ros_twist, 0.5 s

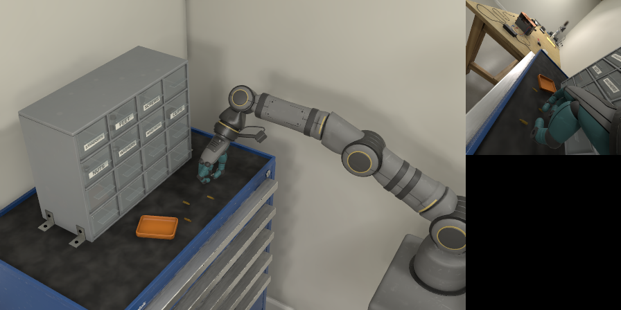R 620 165 54, 4 4 -100, 24 97 5, 7, tips 14 25 90, 15 54 91, 5 36 62. Camera 0 1092 922, 42 -70 -58, -85 -52 1

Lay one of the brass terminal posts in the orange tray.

twist: {linear: {x: 0.003, y: 0.007, z: -0.035}, angular: {x: -0.01, y: 0.00, z: 0.04}}
gripper: {position: 0.009}
thumb: {thumb_x: 0.000, thumb_y: 0.000, thumb_z: 0.000}
index: {index_x: 0.000, index_y: 0.000, index_z: 0.000}
middle: {middle_x: 0.000, middle_y: 0.000, middle_z: 0.000}
